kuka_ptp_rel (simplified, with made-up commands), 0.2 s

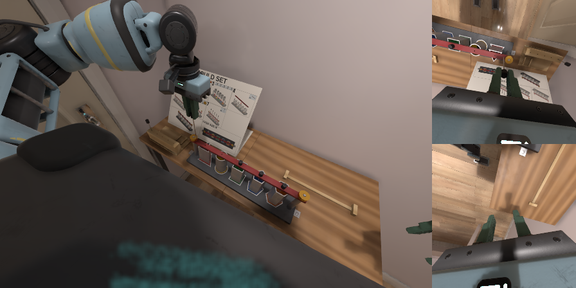R joints 116 72 -93 132 -83 93 -55, 339 -310 211, 0 0 -100, 91 41 0, 38. L joints 121 57 -92 117 102 -96 55, 406 269 261, 0 1 -100, 9 100 1, 13. Torso joints 485. Base. Head 28 51. Camera 123 36 552, 56 30 -77, 47 -88 0

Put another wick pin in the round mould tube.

R: PTP_REL {A1 -0.15, A2 -0.02, A3 -0.11, A4 -0.04, A5 -0.10, A6 -0.09, A7 -0.03}
L: PTP_REL {A1 -0.58, A2 -6.85, A3 0.32, A4 -0.25, A5 0.53, A6 1.47, A7 6.47}
L: GRIP(6.7)
